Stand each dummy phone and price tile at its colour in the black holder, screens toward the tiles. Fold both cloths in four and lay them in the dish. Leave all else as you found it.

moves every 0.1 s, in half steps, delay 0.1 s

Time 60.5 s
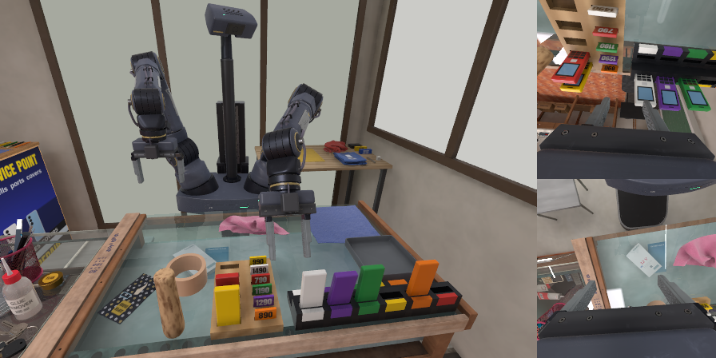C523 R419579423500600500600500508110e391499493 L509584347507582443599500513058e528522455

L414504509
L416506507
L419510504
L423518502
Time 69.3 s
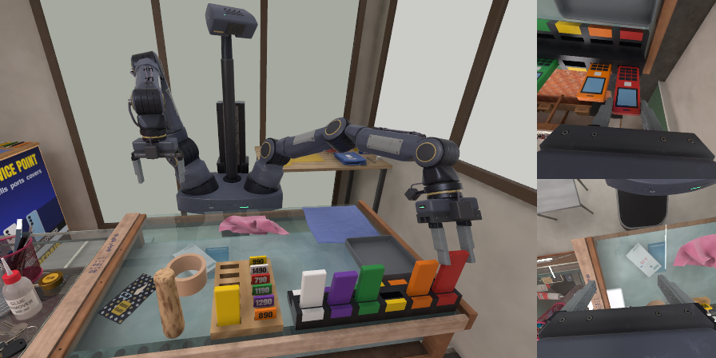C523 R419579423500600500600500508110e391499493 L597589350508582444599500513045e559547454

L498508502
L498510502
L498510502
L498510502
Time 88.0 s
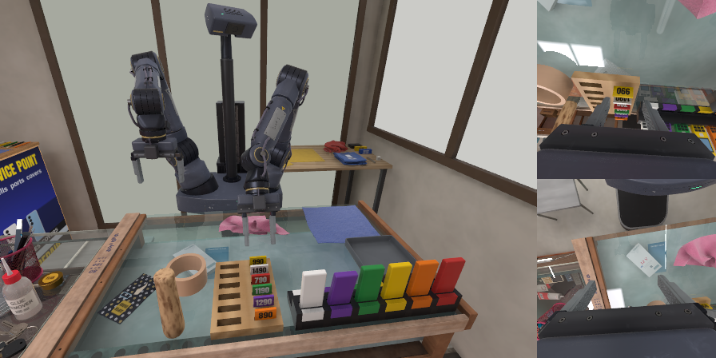C523 R419579423500600500600500508110e391499493 L494605381508582443599500514057e518508470

L503526483
L505526483
L505524483
L503522485
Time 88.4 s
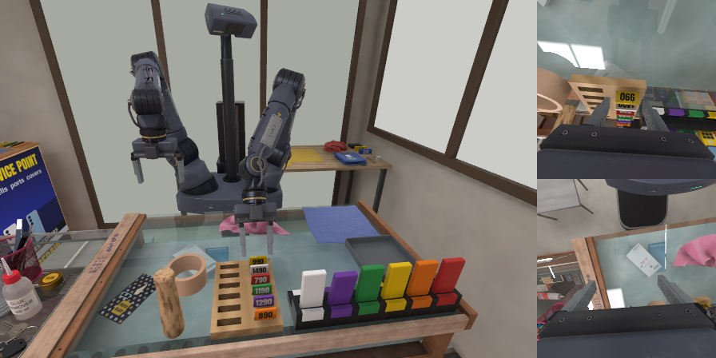C523 R419579423500600500600500508110e391499493 L494610378508582443599500514057e515511465

L501514492
hold
hold
L500498502
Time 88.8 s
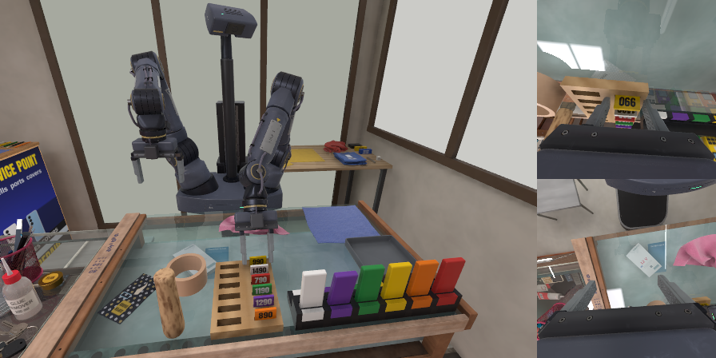C523 R419579423500600500600500508110e391499493 L494614375508582443599500514057e514513462

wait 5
L502500502
hold
hold
hold
L500498502500500500495
hold
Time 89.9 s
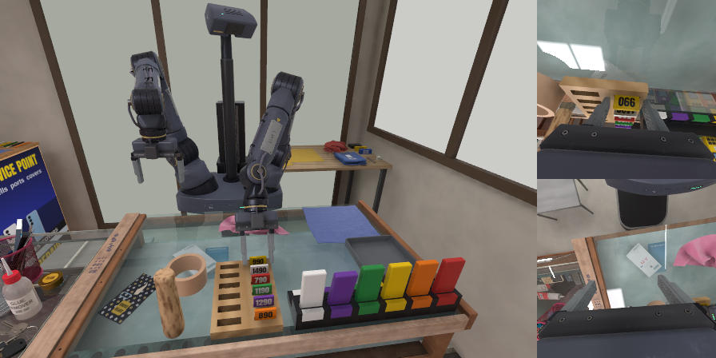C523 R419579423500600500600500508110e391499493 L494614375508582443599500514057e514513462

hold
L500498502500500500495
hold
L500498502500500500495
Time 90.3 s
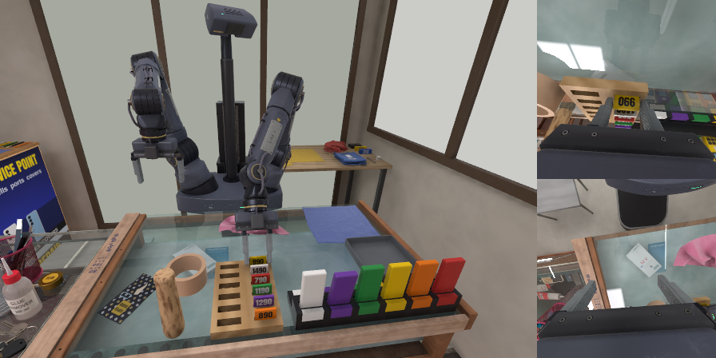C523 R419579423500600500600500508110e391499493 L494614375508582443599500514047e514513462

hold
L498498502500500500495
hold
L500498502498500500495
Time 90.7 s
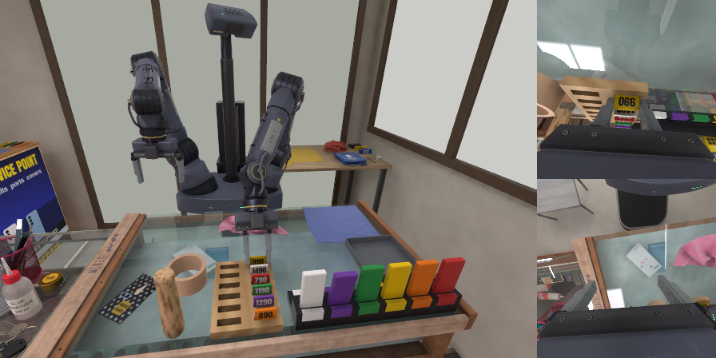C523 R419579423500600500600500508110e391499493 L494614375508582444599500514043e514513462

hold
L500500502500500500500
hold
hold
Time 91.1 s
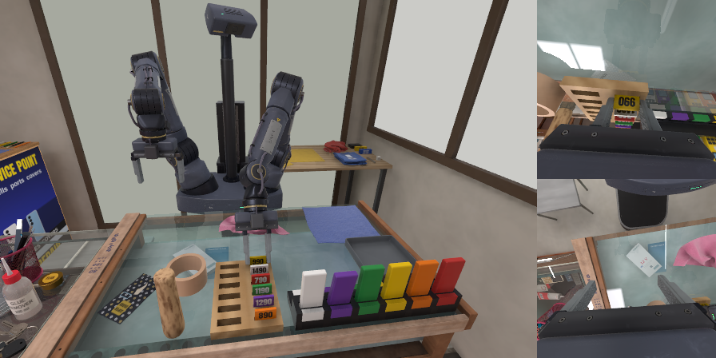C523 R419579423500600500600500508110e391499493 L494614375508582443599500514043e514513462

L500488502
L501480504
L501474504
L500474502
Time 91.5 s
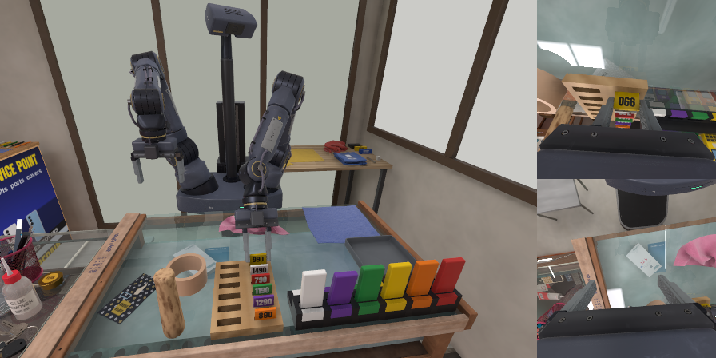C523 R419579423500600500600500508110e391499493 L494611376508582443599500514043e515512463

L506470499
L516468497
L535472494
L557478488
